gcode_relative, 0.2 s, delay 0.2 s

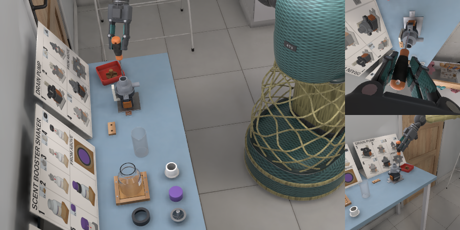R 777 -363 246, 52 40 -75, -60 80 1, 32. Camera 1584 916 1433, -43 -53 -73, -73 68 -6

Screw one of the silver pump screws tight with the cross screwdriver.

G91 G1 X-0.1 Y0.1 Z-0.4 A0.0 B0.0 C0.0 S0.0
